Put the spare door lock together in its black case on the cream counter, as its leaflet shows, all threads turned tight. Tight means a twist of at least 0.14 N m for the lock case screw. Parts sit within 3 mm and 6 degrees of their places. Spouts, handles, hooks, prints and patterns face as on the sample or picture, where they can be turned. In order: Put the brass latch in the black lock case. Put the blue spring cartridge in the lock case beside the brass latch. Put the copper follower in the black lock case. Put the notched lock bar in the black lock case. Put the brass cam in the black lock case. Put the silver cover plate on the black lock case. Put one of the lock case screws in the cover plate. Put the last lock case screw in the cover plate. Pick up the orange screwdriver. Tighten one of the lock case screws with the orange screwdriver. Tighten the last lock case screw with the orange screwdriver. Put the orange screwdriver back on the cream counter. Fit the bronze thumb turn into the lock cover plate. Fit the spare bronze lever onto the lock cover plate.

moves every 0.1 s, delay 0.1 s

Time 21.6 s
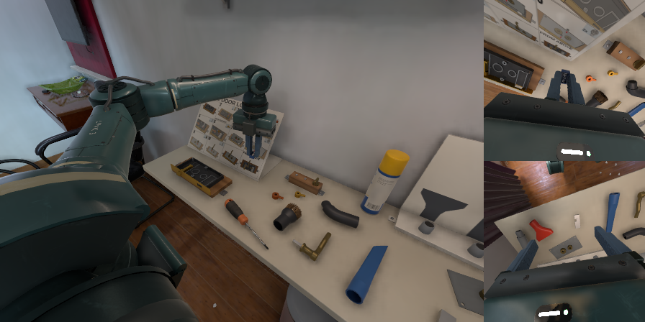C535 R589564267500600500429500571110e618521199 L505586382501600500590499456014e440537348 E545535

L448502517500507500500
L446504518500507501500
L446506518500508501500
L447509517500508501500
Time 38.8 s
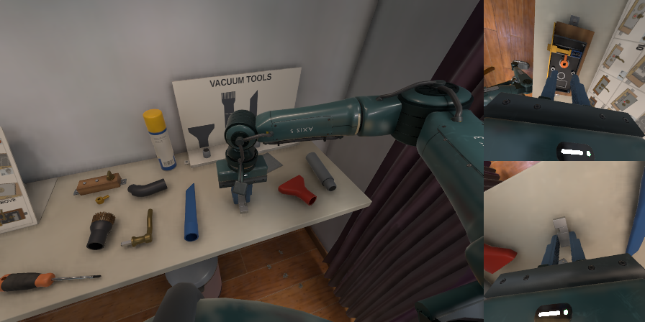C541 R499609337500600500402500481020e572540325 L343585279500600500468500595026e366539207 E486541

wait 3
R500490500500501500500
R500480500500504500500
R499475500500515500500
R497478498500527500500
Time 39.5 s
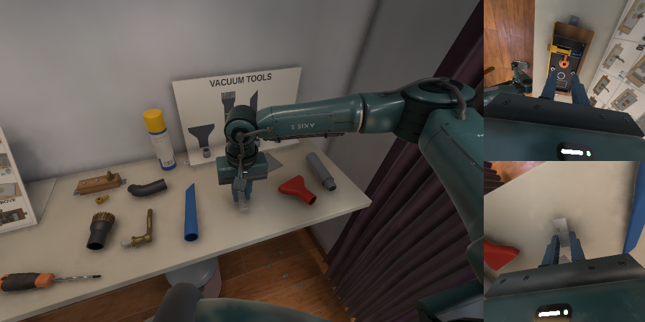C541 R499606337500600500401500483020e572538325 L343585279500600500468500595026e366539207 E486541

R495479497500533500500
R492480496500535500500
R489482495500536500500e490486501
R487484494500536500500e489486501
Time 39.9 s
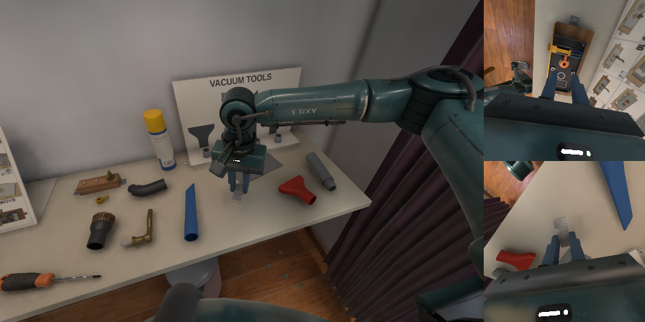C541 R497597336500600500403500526020e571534325 L343585279500600500468500595026e366539207 E486541

R486486492500536500500
R484487492500537500500
R483489492500536500500
R482491491499536500500
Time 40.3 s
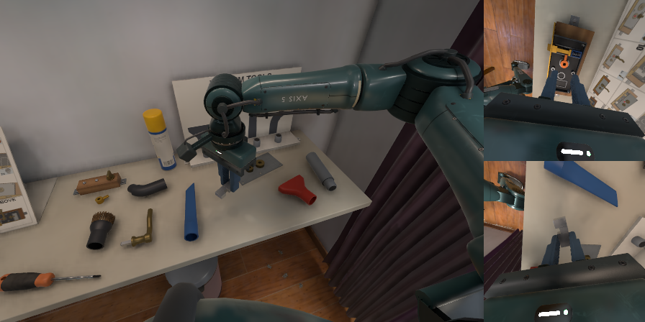C541 R491591333500600501429500571020e565529326 L343585279500600500468500595026e366539207 E486541

R482492491500536500500
R482493491500537500500
R482494491500536501500
R481495491500536501500
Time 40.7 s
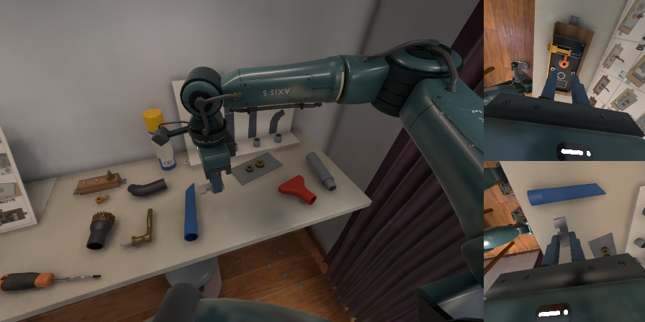C541 R484587329501600500474500597020e558526326 L343585279500600500468500595026e366539207 E486541

R481495491500536500500
R481496490500537500500
R481497490500536500500e481490497
R481497490500536500500e480491497
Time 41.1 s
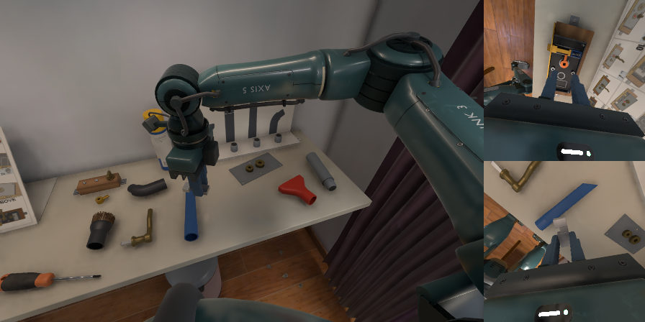C541 R476585326500600500526500597020e550524326 L343585279500600500468500595026e366539207 E486541

R481498491500536500500e481494497
R480498491500537501500e480494496
R480498491500537501500e479493495
R481498490500536500500e481494495
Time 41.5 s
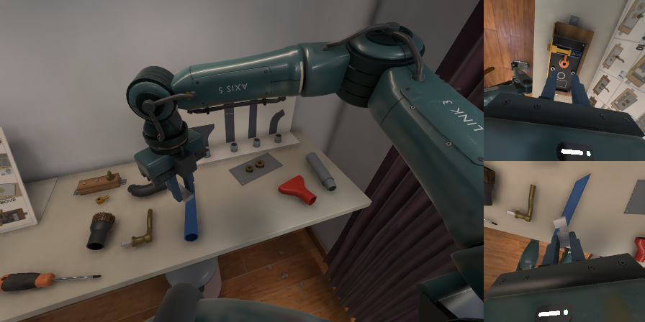C541 R468585322500600500571500571020e542521324 L343585279500600500468500595026e366539207 E486541

R482499490500535500500
R483499491500533500500
R486499493500526500500
R490500496500518500500
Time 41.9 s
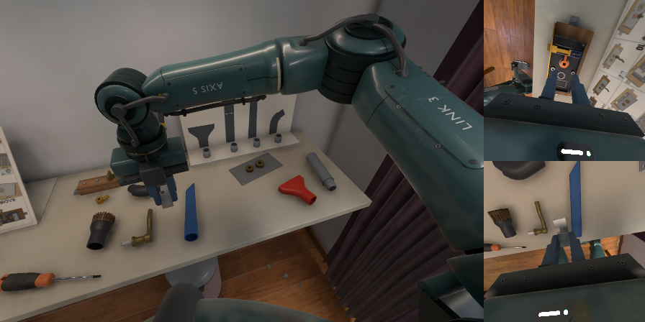C541 R460584318500600500596500528020e534519322 L343585279500600500468500595026e366539207 E486541

R495500498500510500500
hold
hold
hold
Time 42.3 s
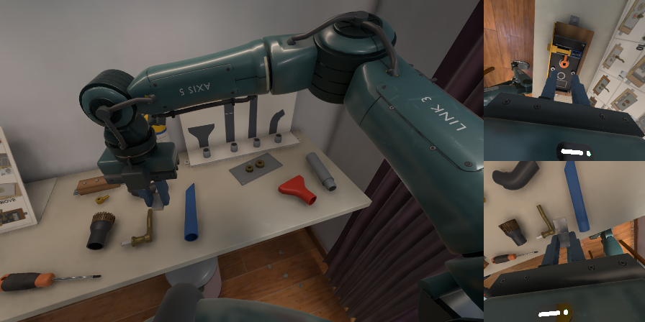C541 R457584316500600500599500511020e531519321 L343585279500600500468500595026e366539207 E486541

B500501500
B500504501
B500507503
B500511504
B501515506
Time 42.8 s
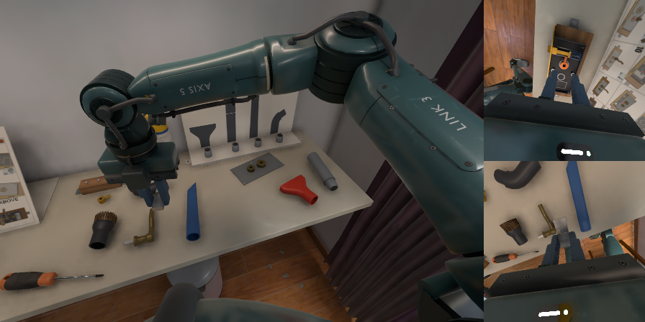C541 R458584316500600500599500511020e531519321 L343585279500600500468500595026e366539207 E486541

B501520507
B501523508
B501526509
B501529510
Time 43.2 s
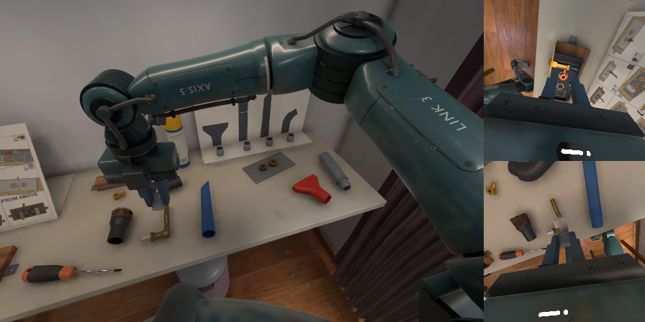C541 R458584316500600500599500511020e531519321 L343585279500600500468500595026e366539207 E486541

B501532512
B501534513
B501536513
B501537513
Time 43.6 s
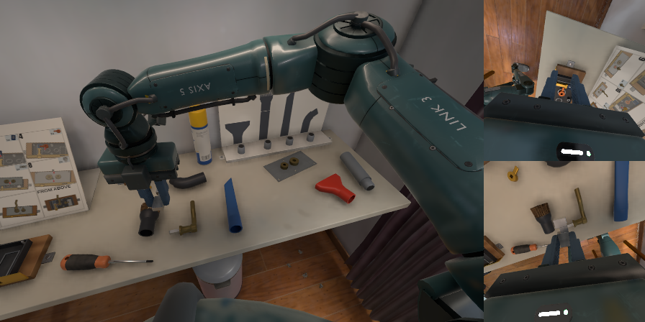C541 R458584316500600500599500511020e531519321 L343585279500600500468500595026e366539207 E486541

B501538514
B501539515
B501540515
B502540514
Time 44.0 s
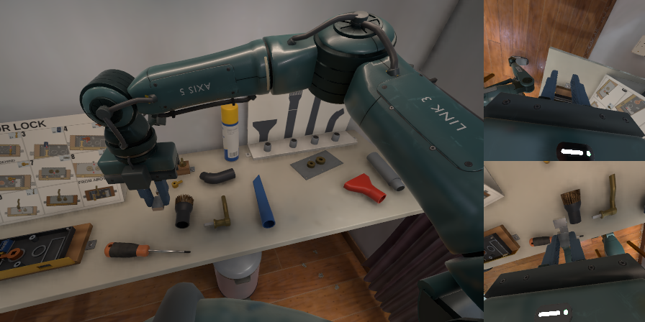C541 R458584316500600500599500511020e531519321 L343585279500600500468500595026e366539207 E486541

B502540514
B501539514
B501538514
L500500500 B501536513
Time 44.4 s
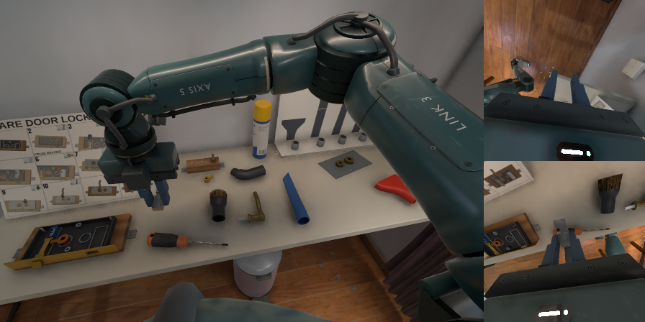C541 R458584316500600500599500511020e531519321 L343585279500600500468500595026e366539207 E486541

B501534513
B501532512
B501530511
B501526509
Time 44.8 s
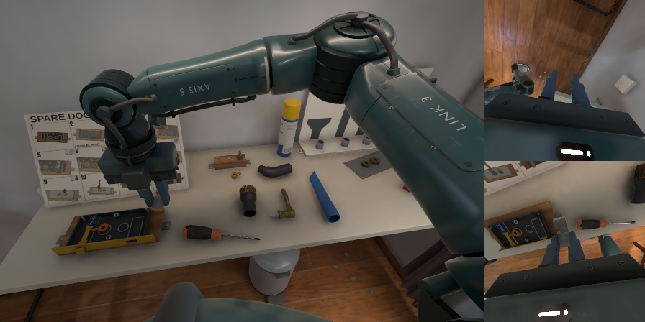C541 R458584317500600500599500511020e531519321 L343585279500600500468500595026e366539207 E486541

B501523508
B501519507
B501516506
B500512504
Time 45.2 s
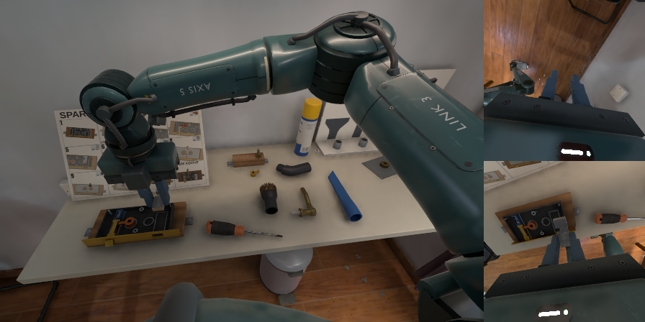C541 R458584317500600500599500511020e531519321 L343585279500600500468500595026e366539207 E486541

B500509503
hold
hold
hold
